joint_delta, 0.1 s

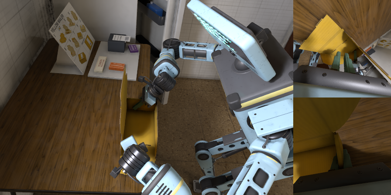R joints 111 31 -88 119 39 -89 86, 550 -92 777, 62 1 -78, 1 -100 0, 9. L joints 91 54 -48 99 110 -77 70, 538 213 842, 2 -72 -69, 55 -57 61, 12. Torso joints 277. Base. Camera 533 767 1577, -3 -76 -65, -100 -3 8

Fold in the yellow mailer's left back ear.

R499500500500499501500496 L491443526360511464211500 B500500500
